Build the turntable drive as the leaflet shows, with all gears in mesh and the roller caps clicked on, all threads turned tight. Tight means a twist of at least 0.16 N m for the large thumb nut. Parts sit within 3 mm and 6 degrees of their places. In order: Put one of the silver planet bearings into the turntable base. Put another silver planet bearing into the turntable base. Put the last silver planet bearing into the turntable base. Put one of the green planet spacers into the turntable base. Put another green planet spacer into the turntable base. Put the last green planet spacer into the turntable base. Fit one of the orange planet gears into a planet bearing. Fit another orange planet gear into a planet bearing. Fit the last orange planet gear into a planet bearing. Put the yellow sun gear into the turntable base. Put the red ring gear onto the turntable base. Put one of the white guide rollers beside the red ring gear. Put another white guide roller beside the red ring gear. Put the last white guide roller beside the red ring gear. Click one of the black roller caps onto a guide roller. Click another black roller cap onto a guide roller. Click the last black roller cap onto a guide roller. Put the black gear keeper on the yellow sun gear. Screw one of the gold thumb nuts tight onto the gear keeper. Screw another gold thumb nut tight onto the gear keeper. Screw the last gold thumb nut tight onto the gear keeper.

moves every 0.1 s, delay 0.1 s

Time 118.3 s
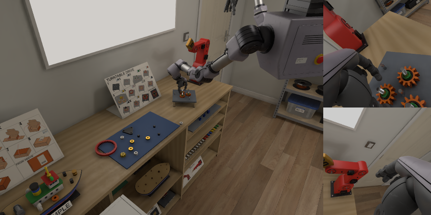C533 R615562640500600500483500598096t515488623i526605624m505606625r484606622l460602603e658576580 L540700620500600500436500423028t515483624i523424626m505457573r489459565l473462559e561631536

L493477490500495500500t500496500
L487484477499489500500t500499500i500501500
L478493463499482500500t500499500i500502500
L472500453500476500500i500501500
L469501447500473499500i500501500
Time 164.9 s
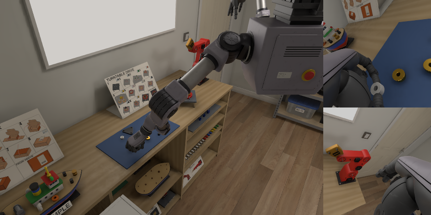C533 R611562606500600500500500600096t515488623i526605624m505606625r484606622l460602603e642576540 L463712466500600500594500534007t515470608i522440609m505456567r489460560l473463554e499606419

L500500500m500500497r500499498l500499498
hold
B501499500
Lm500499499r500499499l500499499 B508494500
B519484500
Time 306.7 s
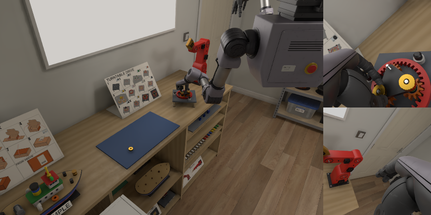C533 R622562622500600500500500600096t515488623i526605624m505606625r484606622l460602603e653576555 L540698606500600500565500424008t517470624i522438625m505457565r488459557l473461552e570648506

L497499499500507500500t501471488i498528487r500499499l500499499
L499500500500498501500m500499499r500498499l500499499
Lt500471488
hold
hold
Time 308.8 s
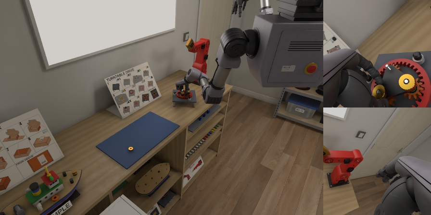C533 R622562622500600500500500600096t515488623i526605624m505606625r484606622l460602603e653576555 L540699606500600501564501423017t516475623i522433625m505455563r488457555l472460551e570648506

L500491499500501500500t499500501i500499500m500502507l501503505
L498483498500500500500t499503501i500496501m500501507r500501505l501502506
L495480492500497500500i500496501m500500506r500501505l500501505
L489481484500494500500t500502500i500497500r500501505
L481489470499489500500m500500503r500501504
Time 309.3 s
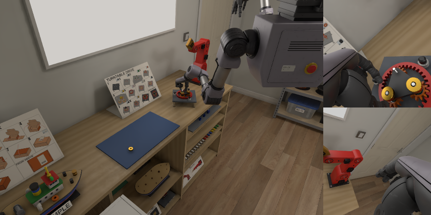C533 R622562622500600500500500600096t515488623i526605624m505606625r484606622l460602603e653576555 L538691603500600501565501424020t515478624i523430626m505457572r489459563l473463558e569649505

L472496458499484500500i500499500l500500501
L469501450500481500500m500500501
L467502448500480500500
L466503447499479500500
L466505448499479500500
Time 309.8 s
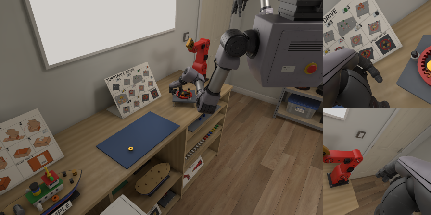C533 R622562622500600500500500600096t515488623i526605624m505606625r484606622l460602603e653576555 L523690579500600501586501449021t515478624i523428626m505457574r489460566l473462560e558651487

L466508447499480500500
L465509446499480500500
L466509447500479500500
L466510448500479500500
L467510449499480500500
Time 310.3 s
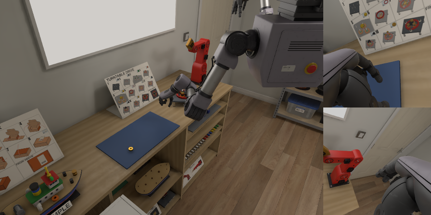C533 R622562622500600500500500600096t515488623i526605624m505606625r484606622l460602603e653576555 L504694551500600501599500485021t515478624i523428626m505457574r489460566l473462560e540645466

L467509448499480500500
L467509448500480500500
L466510447500480500500
L466510447499480499500
L466509448499479499500
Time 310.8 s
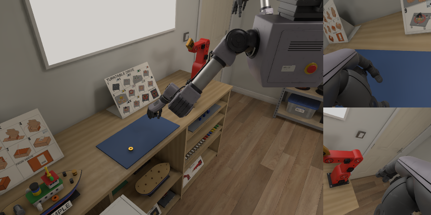C533 R622562622500600500500500600096t515488623i526605624m505606625r484606622l460602603e653576555 L486700522500600501597500522021t515478624i523428626m505457574r489460566l473462560e520628450

L466509449500479500500
L466509447499480500500
L467509448499480500500
L467509449500480500500
L468509450500480500500
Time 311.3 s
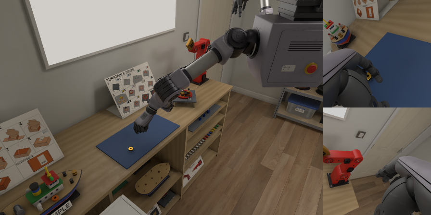C533 R622562622500600500500500600096t515488623i526605624m505606625r484606622l460602603e653576555 L468705494500600500582500557021t515478624i523428626m505457574r489460566l473462560e504606447

L471508454499482500500
L478506465499486500500
L485504476499491500500
L492502488
L498500497500499500500
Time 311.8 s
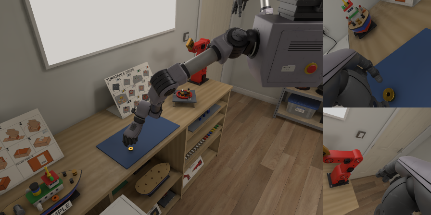C533 R622562622500600500500500600096t515488623i526605624m505606625r484606622l460602603e653576555 L455708475500600500565500576021t515478624i523428626m505457574r489460566l473462560e501600447

hold
hold
L500508500
L499515499
L501518499
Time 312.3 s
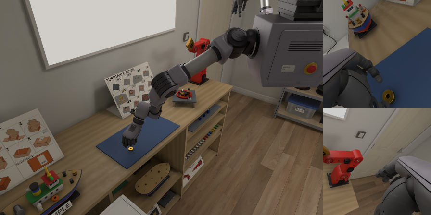C533 R622562622500600500500500600096t515488623i526605624m505606625r484606622l460602603e653576555 L455711475500600500564500577021t515478624i523428626m505457574r489460566l473462560e502602446

L500515500t500499500i500502500
L500512500t500496500i499505499m500500499
L501508500t500499500i500502500m500499500
L500505500t500497500i500503500
L499503500t500496500i500504500
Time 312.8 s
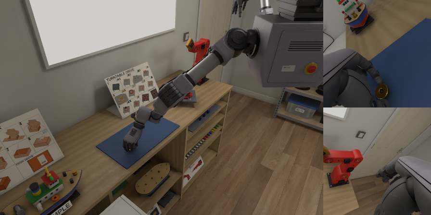C533 R622562622500600500500500600096t515488623i526605624m505606625r484606622l460602603e653576555 L455717475500600500564500576018t515476624i522432625m505456574r489460566l473462560e509613446

hold
Lt500496500i500505500m500501500
Lt500496500
Li500504499
Lt501491498i499509497m500500497r500500497l500500498
Lt501487496i499513495
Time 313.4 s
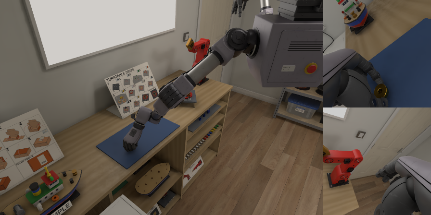C533 R622562622500600500500500600096t515488623i526605624m505606625r484606622l460602603e653576555 L455717475500600500564500576012t515473625i522436626m505457574r489460566l473462560e509614446

Lm500500497r500500497l500500497
Lt502485496i499514496m500500497r500500497
L500498500m500500497l500500498
L500489500m500500497r500500497l500500498
L501478502500501500500t503486496i499514495m500500497r500499497l500500498
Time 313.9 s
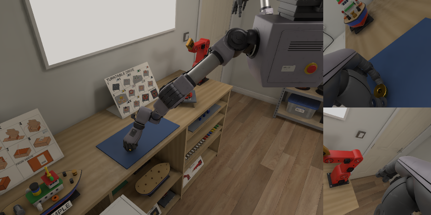C533 R622562622500600500500500600096t515488623i526605624m505606625r484606622l460602603e653576555 L455717475500600500564500576010t514471624i522437626m505457569r489460561l473462556e509614446

L505472509500507500500
L514473517500514500500m500500497r500499497l500499498
L525481527500522499500
L531489535499528499500m500500497r500499498l500499498
L535493541500532499500
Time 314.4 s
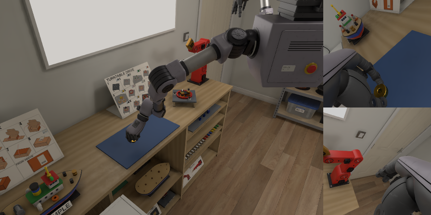C533 R622562622500600500500500600096t515488623i526605624m505606625r484606622l460602603e653576555 L461705482499600500578500562009t514471624i522437625m505456565r488459557l473462553e499595447

L535493542500533500500
L535493542500533500500m500498499r500499500l500499499
L537493543501534500500
L536493542501534500500
L535493541501534500500
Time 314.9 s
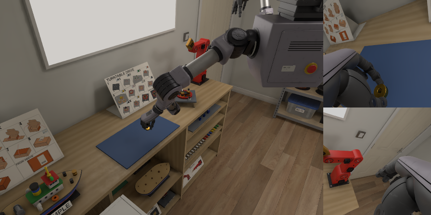C533 R622562622500600500500500600096t515488623i526605624m505606625r484606622l460602603e653576555 L480701504500600499600500506010t514471624i522437625m505455563r488457556l472461551e505602441

L536494543501534499500
L535494542500533499500
L535493542500534500500
L536493542501534500500
L537493543501535499500
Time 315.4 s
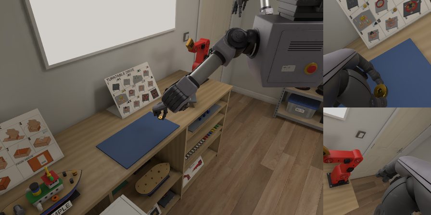C533 R622562622500600500500500600096t515488623i526605624m505606625r484606622l460602603e653576555 L499697526499600499585500447010t514471624i522437625m505455563r488457556l472460551e513614439

L536493543501534499500t504486496l500499499
L535492543501534499500
L536493543500534499500
L535492543500534499500
L536492543500533499500
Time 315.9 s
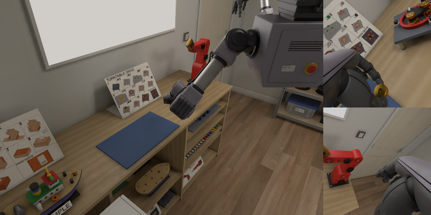C533 R622562622500600500500500600096t515488623i526605624m505606625r484606622l460602603e653576555 L518693548499600499537499407011t515471624i522437625m505455563r488457556l472459550e522628446

L535493542500534500500
L535495542500534499500
L535496542500534499500
L536497543500534499500
L535498541500533499500
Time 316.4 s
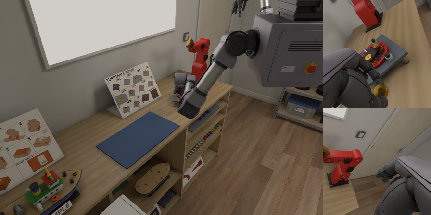C533 R622562622500600500500500600096t515488623i526605624m505606625r484606622l460602603e653576555 L537690571499600499475499403011t515471624i522437625m505455563r488457556l472459550e533642467

L532499539500530499500
L525499529500523500500
L518499520500517500500
L508500509500508500500
hold
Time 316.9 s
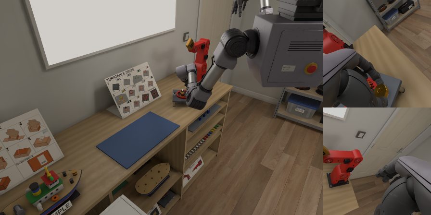C533 R622562622500600500500500600096t515488623i526605624m505606625r484606622l460602603e653576555 L553690588500600500433499426011t515471624i522437625m505455563r488457556l472459550e545647493

L500501499500500500500
hold
B500501499
B503508495
B509521486
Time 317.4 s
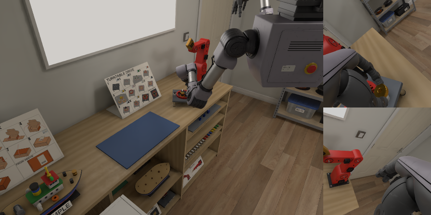C533 R622562622500600500500500600096t515488623i526605624m505606625r484606622l460602603e653576555 L553690589500600500431500428011t515471624i522437625m505455563r488457556l472459550e546647494

B515535476
L498498502 B520546468
B523550465
B524551464
B521547467
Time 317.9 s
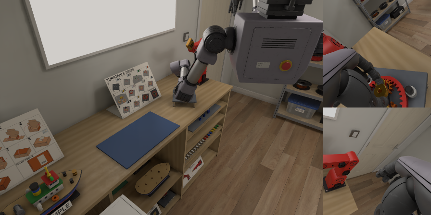C533 R617562632500600500511500599096t515488623i526605624m505606625r484606622l460602603e642576561 L545690607500600500424499435011t515471624i522437625m505455563r488457556l472459550e530647511

B517540472
B512528480
B506514490
hold
hold
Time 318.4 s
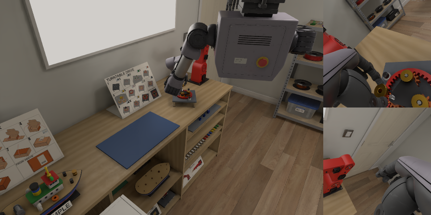C533 R614562640500600500518500598096t515488623i526605624m505606625r484606622l460602603e632576568 L540690621500600500419500441011t515471624i522437625m505455563r488457556l472459550e516646528

hold
hold
hold
L500508500
L499515500
L500512500
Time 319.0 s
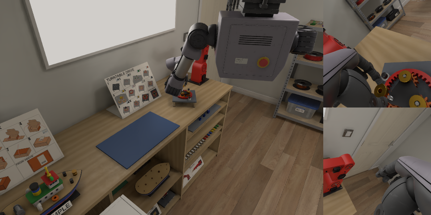C533 R614562639500600500518500598096t515488623i526605624m505606625r484606622l460602603e633576568 L541691620500600500419500441011t515471624i522437625m505455563r488457556l472459550e517647528

Lt502486496
hold
hold
L499500500
hold
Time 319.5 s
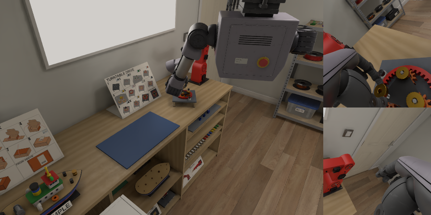C533 R614562639500600500518500598096t515488623i526605624m505606625r484606622l460602603e633576568 L541694620500600500419500441011t515471624i522437625m505455563r488457556l472459550e518647528

L499501499501500500500
L499502499
L499503499
L500503500
L500503500
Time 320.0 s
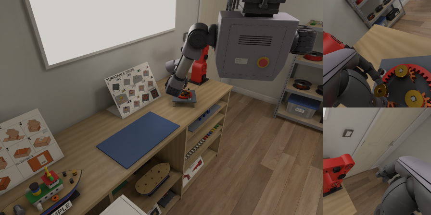C533 R614562639500600500518500598096t515488623i526605624m505606625r484606622l460602603e633576568 L540695620500600501419500441011t515471624i522437625m505455563r488457556l472459550e517647527

L500504500
L500505501
L500504500
L500502500
hold
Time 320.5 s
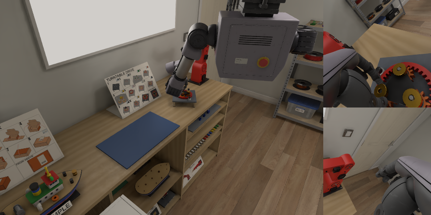C533 R614562639500600500518500598096t515488623i526605624m505606625r484606622l460602603e633576568 L540697620500600501419500441011t515471624i522437625m505455563r488457556l472459550e518647527

hold
L499500502t501489498i499511497
L499500503t501496499i500504499
L498500503t500501500i500499500
L498500504500500500500
L496500507i500499500
L494500508t500501500
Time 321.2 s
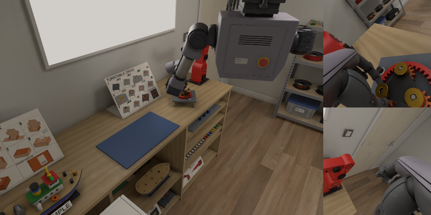C533 R614562639500600500518500598096t515488623i526605624m505606625r484606622l460602603e633576568 L540697621500600501419500441013t515473624i522435626m505455563r488457556l472459550e518647528

L488500505t500503500i500497500
L485500499m500501505r500502504l500502504
L493500490i500497500m500502507r500501505l500501504
L505500483m500502507r500501505l500501504
L511502478m500501505r500501505l500501504
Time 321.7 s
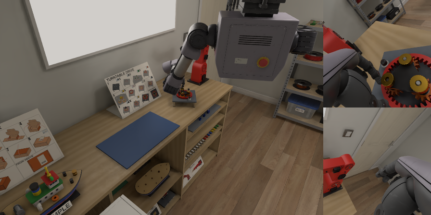C533 R614562639500600500518500598096t515488623i526605624m505606625r484606622l460602603e633576568 L535697622500600501419500441017t515476624i522431626m505456567r488459559l473461553e514645529

L513503476m500500503
L519502490i499510498l500501503
L526500509
L518499520i500501500m500500501r500500501
L498500520m500500502l500500501
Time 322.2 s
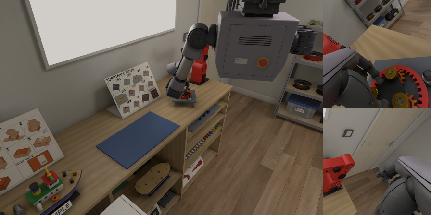C533 R614562639500600500518500598096t515488623i526605624m505606625r484606622l460602603e632576568 L544698617500600501419500441016t515476624i522433625m505457572r489460564l473462558e521649524

L489499522i500498501r500500501
L488498523t494496499i500499500
L481498511t493490499
L474500492t497489499
L483502480t500497500r500500501
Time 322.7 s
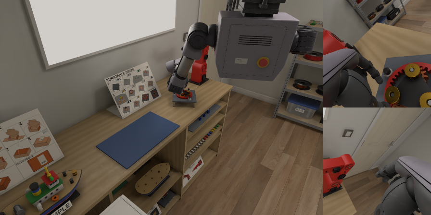C533 R614562640500600500518500598096t515488623i526605624m505606625r484606622l460602603e633576568 L540697626500600500419500441019t515477624i522431626m505457574r489460565l473462559e520646533

L501501479t501501500
L511500478
L512502476i500507499
L518502491i499510499
L526500510
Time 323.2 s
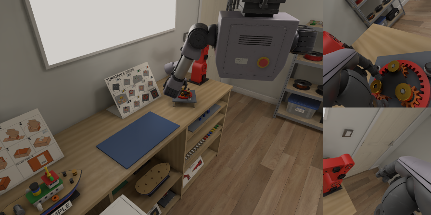C533 R614562639500600500518500598096t515488623i526605624m505606625r484606622l460602603e633576568 L539698615500600501419500441019t515476624i523427626m505457574r489460566l473462559e515647522

L518499520i500501500
L499500520i500498500l500500501
L489499522t499498500
L487499523
L481499511t494490499
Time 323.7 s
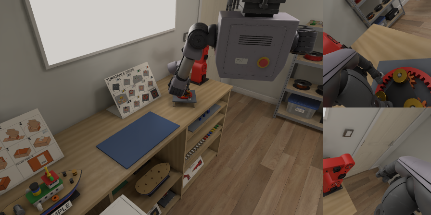C533 R614562639500600500518500598096t515488623i526605624m505606625r484606622l460602603e632576568 L543698622500600499419499441025t520484625i522432625m505457574r489460566l473462560e522647530

L474500492t497489498
L482501480t500497499
L502500480t501501500
L512501478
L512502476i499507499
